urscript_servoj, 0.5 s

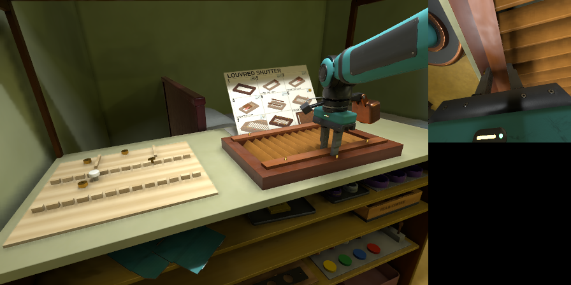R joints 4 -8 113 0 75 71, 566 -34 55, 0 0 -100, 96 26 0, 31. Base. Camera -43 322 346, 93 -2 -37, -4 -100 -7
servoj([0.0673, -0.1402, 1.9674, 0.0016, 1.3092, 1.2355])
rq_move(183)
set_base([0.000, 0.000, 0.0000])

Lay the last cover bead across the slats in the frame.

servoj([0.0674, -0.1396, 1.9675, 0.0004, 1.3094, 1.2358])
rq_move(148)
set_base([0.000, 0.000, 0.0003])
